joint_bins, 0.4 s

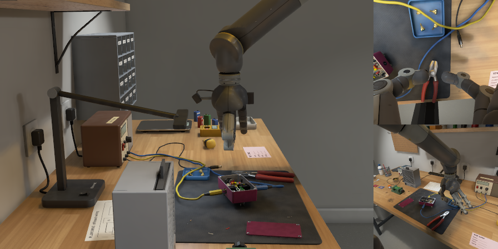R joints -65 40 -31 95 6 62 62, 494 380 950, 0 -3 -100, 59 -80 2, 22, tips 0 -24 158, 30 124 157, 0 21 160, -30 125 157. Torso joints 778. Camera -304 1285 1289, 71 -66 -22, -68 -73 -2

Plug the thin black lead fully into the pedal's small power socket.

146 132 139 123 127 123 92 31 128 130 127 128 128 128 128 128 127 128 128 127 128
